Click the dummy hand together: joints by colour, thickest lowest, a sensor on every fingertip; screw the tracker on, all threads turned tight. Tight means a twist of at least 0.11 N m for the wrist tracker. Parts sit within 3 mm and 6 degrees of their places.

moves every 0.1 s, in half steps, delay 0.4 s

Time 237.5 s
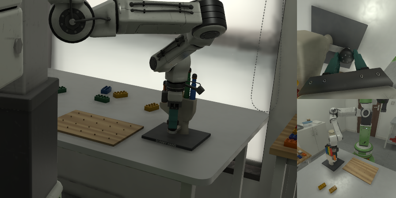C517 R530643653500600500475500403043e542539581

R499500498500620500500
R499500498500620500500
R499500498500622500500e500520490
R499500498500622500500
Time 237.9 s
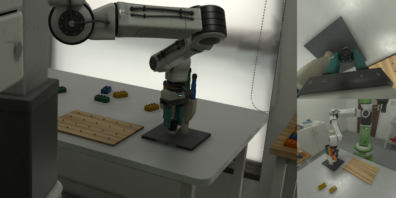C517 R530643653500600500410500457043e542543579

R499500498500620500500e500520490
R499500498500620500500
R496500498500620500500e500524490
R497500500500622500500
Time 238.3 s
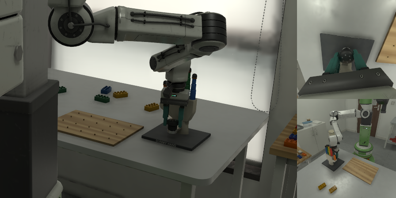C517 R530643653500600500409500542043e542547577

R497500500500622500500e498526488
R497500500501620502500e498524488
R497500500501612502500
R497500500500572500500
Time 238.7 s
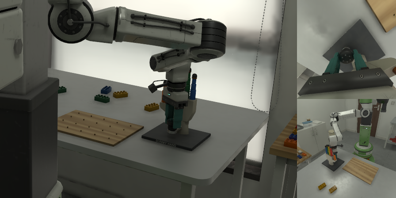C517 R530643653500600500473500596043e542552574

R497500500500528500500
hold
hold
R498500501500496500506
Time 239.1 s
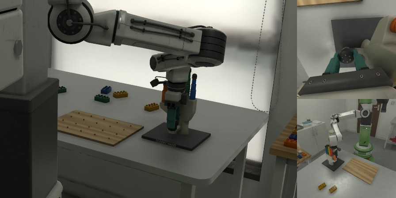C517 R530643653500600500552500586043e542557572

R498500501500484500500
R498500501501444502500e502484506
R497500500501404502500
R497500500500384500500e503470513
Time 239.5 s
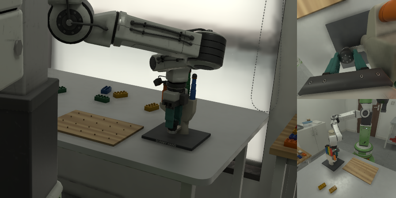C517 R530643653500600500556500583043e542557572

R500500500500380500500
R502498499500378500500e501472514
R500500500500378500500
R500498500500380500500e500474513
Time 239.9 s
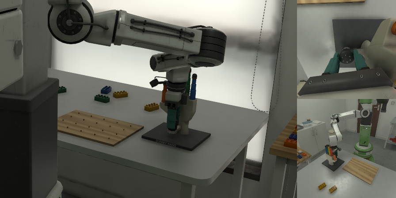C517 R530643653500600500512500599049e542553574

R500500500500380500500
R503498500500380500500e500474513
R500500500500380500500
R500498500500378500500e499476511
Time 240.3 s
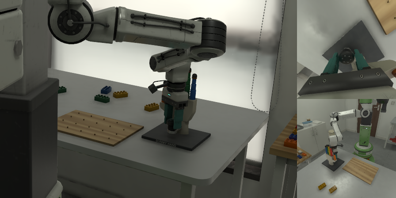C517 R530643653500600500431500573049e542548576

R500498500500378500500
R500498500500380500500e498476514
R499500498500380500500
R500498500500380500500
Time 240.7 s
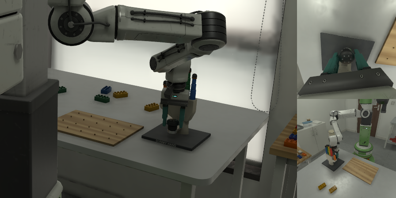C517 R530643653500600500400500495049e542543578

R500500500500380500500e498482510
R500500500500378500500
R500500500500386500492
R500500500500432500500
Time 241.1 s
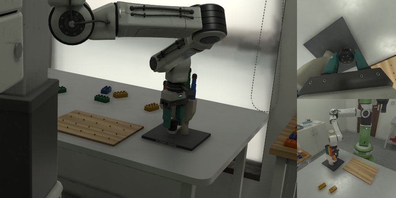C517 R530643653500600500440500420049e542540580

R500498500500488500500
R500498500500550500500e500502500
R500500500500594500500
R500500500500616500500e502510493
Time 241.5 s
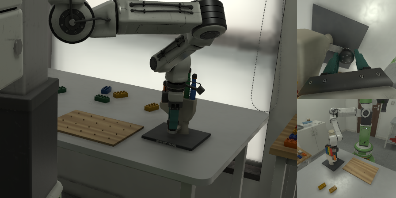C517 R530643653500600500517500401049e541537582

R500500500500620500496
R500500500500620500500
R500500500500620500500e502520490
R500500500500622500500
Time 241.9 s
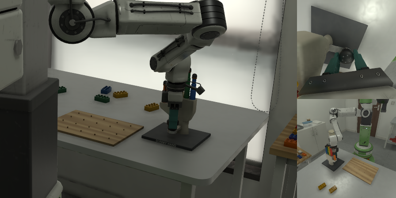C517 R530643653500600500475500403043e542539581

R500500500500622500500e501516492
R500500500500620500500
R499500498500620500500e501518492
R499500498500622500500
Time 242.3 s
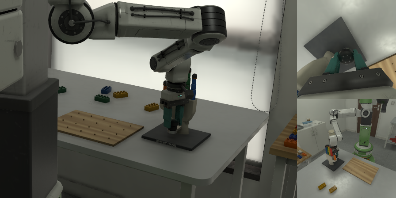C517 R530643653500600500410500457043e542543579

R499500498500622500500e501522489
R499500498500620500500
R499500498500620500500e500520490
R499500498500620500500
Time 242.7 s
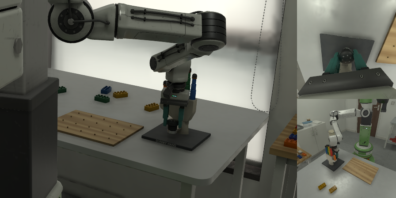C517 R530643653500600500409500541043e542547576

R499500498500622500500e498526491
R499500498500622500500
R500500500500612500500e497526490
R500500500500572500500
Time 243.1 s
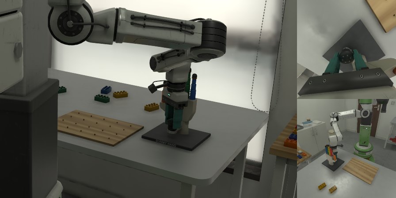C517 R530643653500600500473500596043e542552574

R500500500500528500500
hold
hold
R499500498500496500510
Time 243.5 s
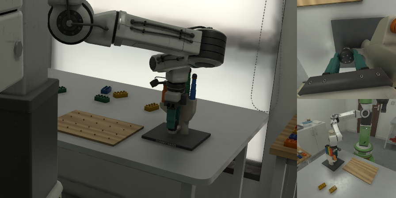C517 R530643653500600500551500586043e542557572

R499500498500486500506
R499500498500448500500
R500500500500408500500e503474510
R500498500500388500500
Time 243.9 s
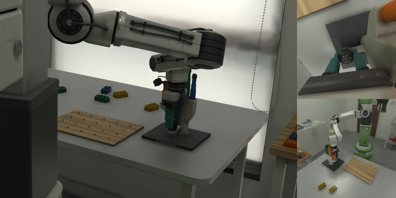C517 R530643653500600500555500583043e542557572

R500498500500386500500e501474514
R498500501500386500500
R501500502500384500500e500476516
R500500500500384500500
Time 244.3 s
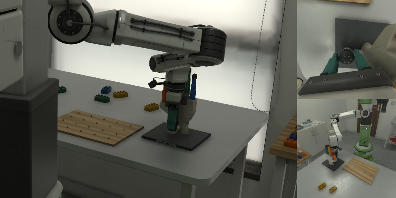C517 R530643653500600500503500600049e542553573

R500498500500384500500e500474513
R499500498500384500500
R500498500500384500500e498478514
R500498500500386500500
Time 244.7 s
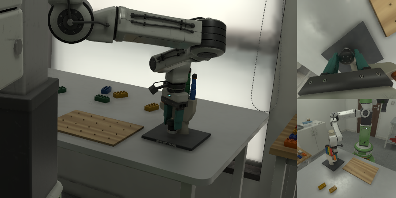C517 R530643653500600500428500570049e542548576

R500498500499386498500e498478514
R499500498500384500500
R499498498500384500500e499480511
R503496500500384500500
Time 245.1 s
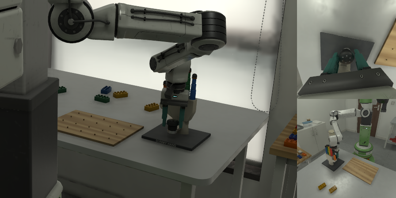C517 R530643653500600500400500494049e542544578

R501500502500384500500
R500502500500386500500e498484510
R500500500500394500492
R500498500500434500500
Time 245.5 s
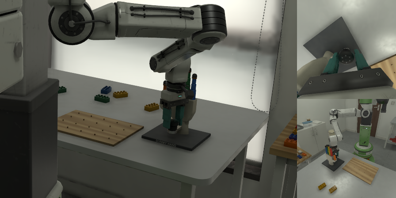C517 R530643653500600500438500422049e542540580

R499500498500486500500
R499498498500546500500
R500498500500592500496e502508493
R500498500500612500500
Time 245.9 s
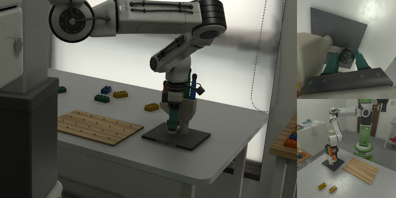C517 R530644653500600500502500400045e541537582

R500498500500616500500e502514493
R500498500500616500500
R500498500500616500500e502518493
R500498500500616500500
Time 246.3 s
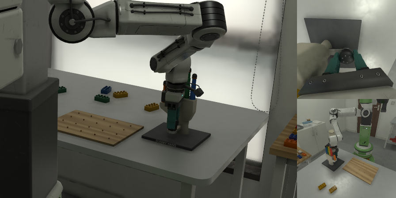C517 R530644653500600500452500413043e542539581

R500498500500616500500e501516494
R500498500500616500500
R500498500500616500500e501516492
R500498500500614500500
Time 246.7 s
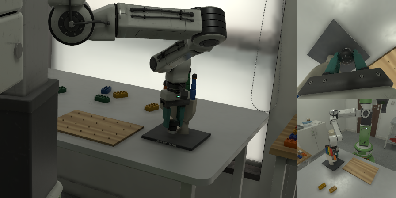C517 R530644653500600500403500478043e542543578

R500498500500614500500
R500498500500616500500e500522490
R500498500500616500500
R500500500500616500500e500518490
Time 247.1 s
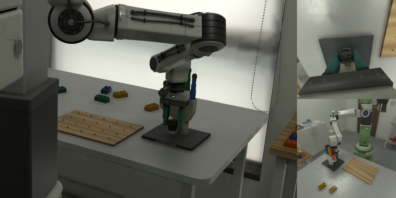C517 R530644653500600500418500557043e542547576

R500500500500616500500
R500500500500616500500
R499500498500610500500e497526490
R500500500500572500500
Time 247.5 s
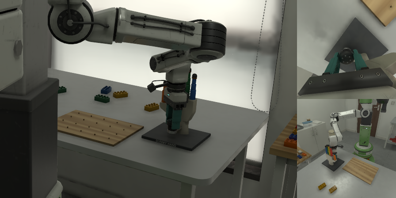C517 R530644653500600500487500599043e542552574

R500500500500530500496
R500500500500506500505
hold
hold
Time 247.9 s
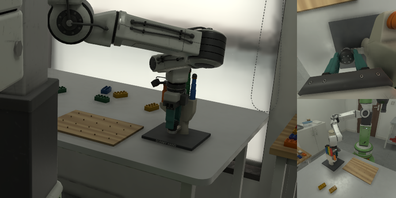C517 R530644653500600500554500584044e542557572

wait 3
R500500500500498500510
R500500500500488500506
R500500500500452500500
R500500500500416500500e502480509
R499500498500400500500
R500498500500404500491e502476509
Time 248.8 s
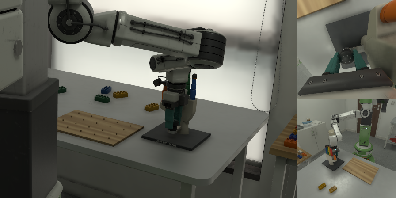C517 R530644653500600500555500584043e542557572

R499500498500438500500
R499498498500482500500
R499498498500538500500e500506500
R499498498500582500496
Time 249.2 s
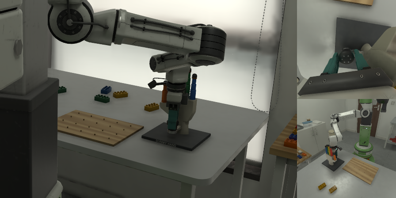C517 R530644653500600500500500600045e542553574

R499498498500604500500e498522491
R500498500500604500500
R500500500500570500500
R502500499500530500506
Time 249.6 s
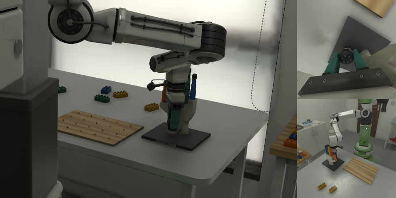C517 R530644653500600500501500600043e542554573

R502500499500508500505
hold
hold
hold
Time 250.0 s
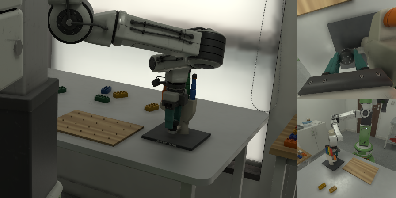C517 R530644653500600500555500584043e542557572

hold
hold
hold
R500500500500500500511
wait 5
R499488498
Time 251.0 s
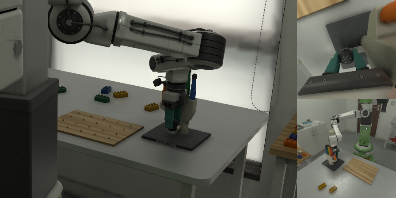C517 R530644653500600500556500583043e542557572

R499468498e505478496
R499446496e508462491
R494424489e510448484
R489422480500492500540
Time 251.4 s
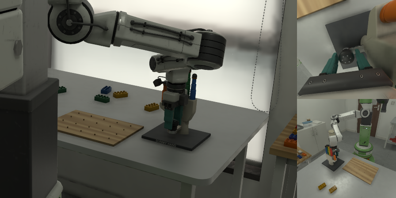C517 R530644653500600500556500583054e542557572

R487436477500478500500
R486452473498468501500
R485456471498464501500
R483458470500464500500
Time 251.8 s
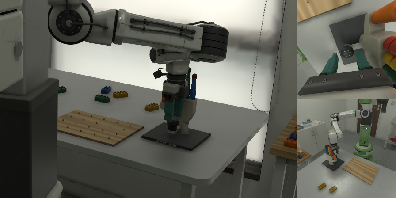C517 R529631651500600500556500583054e544548569

R482458468500464500500
R482460468498464501500e501460473
R482460468498464501500
R483464473500466500500
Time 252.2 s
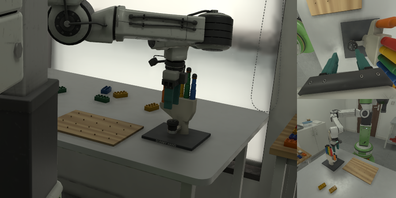C517 R526621646500600500535500594054e544541563

R486472476500472500500
R492478483500482500500
hold
hold
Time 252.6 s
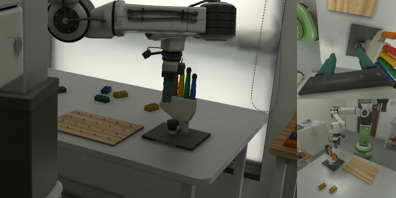C517 R522612639500600500510500600076e544534557

hold
hold
hold
hold
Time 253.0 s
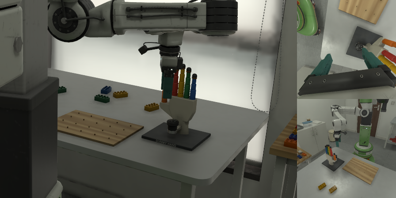C517 R521609636500600500499500600094e544532555

hold
hold
hold
hold
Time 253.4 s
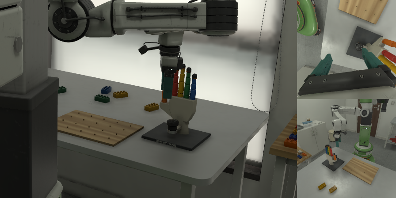C517 R521609636500600500499500600094e544532555

hold
hold
hold
hold
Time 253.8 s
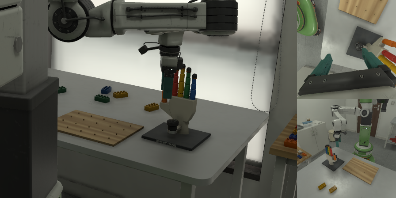C517 R521609636500600500499500600094e544532555

done
